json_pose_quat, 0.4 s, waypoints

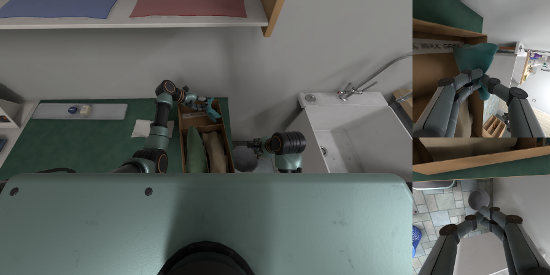R 325 -233 157, 25 5 -97, 97 0 25, 0, tips 0 -4 145, 12 5 146, -12 4 146. L 577 3 153, 15 -73 -66, 8 -66 75, 0, tips 0 7 143, 12 -6 144, -12 -5 147. Base. Head 0 66. Camera 112 -1 770, 41 0 -91, 0 -100 0
{"right": {"position": [0.325, -0.233, 0.157], "rotation": [0.070, 0.698, 0.705, 0.107], "gripper": 0.000, "thumb": [0.000, -0.004, 0.145], "index": [0.012, 0.005, 0.146], "middle": [-0.012, 0.004, 0.146]}, "left": {"position": [0.577, 0.003, 0.153], "rotation": [0.407, 0.909, 0.067, 0.055], "gripper": 0.000, "thumb": [0.000, 0.007, 0.143], "index": [0.012, -0.006, 0.144], "middle": [-0.012, -0.005, 0.147]}, "base": [0.000, 0.000, 0.000], "head": [0.000, 1.149]}

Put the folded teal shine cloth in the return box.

{"right": {"thumb": [0.000, -0.003, 0.145], "index": [0.012, 0.003, 0.145], "middle": [-0.012, 0.002, 0.145]}, "left": {"position": [0.577, -0.003, 0.117], "rotation": [0.405, 0.910, 0.062, 0.070], "thumb": [0.000, -0.011, 0.132], "index": [0.012, 0.007, 0.138], "middle": [-0.012, 0.015, 0.136]}}
